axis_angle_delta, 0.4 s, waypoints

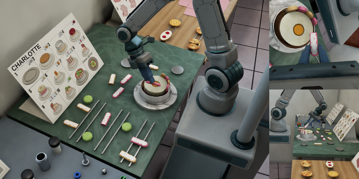R 343 47 138, -54 19 -82, -75 34 57, 22. Base. Camera 40 898 1065, 27 -62 -74, -92 -39 -1

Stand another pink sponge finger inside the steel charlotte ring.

position: 1.0 -7.3 1.3; rotation: 0.85 -0.41 0.34 33.8; gripper: 2.2
base: 0.0 0.0 0.0
